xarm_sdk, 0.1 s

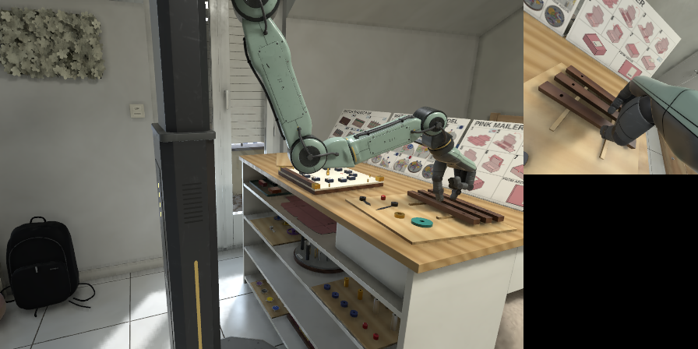R 646 -165 65, 0 0 -100, 99 -13 0, 16, tips 19 31 148, 20 81 150, 8 52 90, -13 49 80. Base. Camera -231 -804 371, 37 90 -25, 93 -38 0
arm.set_servo_cartesian([646.5, -165.0, 65.3, 179.8, -0.1, 82.4])
arm.set_gripper_position(121)
arm.move_thumb(19.4, 31.1, 148.2)
arm.move_index(20.4, 81.2, 149.8)
arm.move_middle(7.5, 52.1, 89.6)
arm.move_ring(-13.4, 48.6, 80.1)
base.move(0.0, 0.0, 0.0)

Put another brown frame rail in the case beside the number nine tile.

arm.set_servo_cartesian([645.7, -164.4, 58.2, 179.8, -0.1, 82.4])
arm.set_gripper_position(124)
arm.move_thumb(19.5, 30.9, 148.3)
arm.move_index(20.0, 82.0, 149.8)
arm.move_middle(7.4, 52.1, 89.6)
arm.move_ring(-13.4, 48.6, 80.2)
base.move(0.1, 0.0, 0.0)
